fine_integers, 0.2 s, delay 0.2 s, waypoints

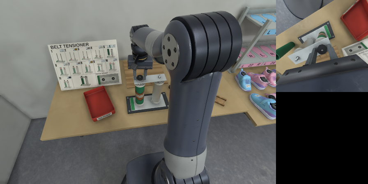R 502 64 241, 0 0 -100, 15 99 0, 38. Base. Head -8 51. Camera 16 143 729, 62 -9 -78, -14 -99 0
50207,6398,24094,2388,31325,-59,3752,0,0,0,-1399,8901

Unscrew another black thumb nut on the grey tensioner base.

50153,6419,24014,7309,30578,-104,3684,-9,-77,-1,-1417,8889
